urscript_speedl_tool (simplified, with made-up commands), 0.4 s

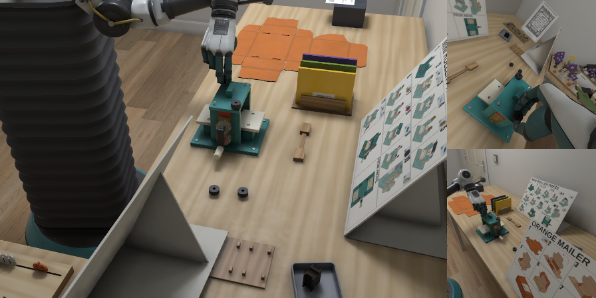R -2 584 1051, -1 100 0, -17 0 -98, 15, tips 14 31 124, 24 61 126, 6 60 125, -10 42 56, -22 41 51. Base. Camera 720, -1 61 79, 100 1 0

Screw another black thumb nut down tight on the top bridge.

speedl(in_tool([0.003, -0.001, -0.004, -0.01, -0.01, -1.15]), a=5)
rq_move(183)
set_thumb([-0.008, -0.042, 0.006])
set_index([0.003, 0.033, 0.003])
set_middle([0.001, 0.034, 0.004])
set_ring([0.002, -0.003, 0.007])
set_little([-0.001, -0.001, 0.003])
set_base([0.000, 0.000, 0.000])
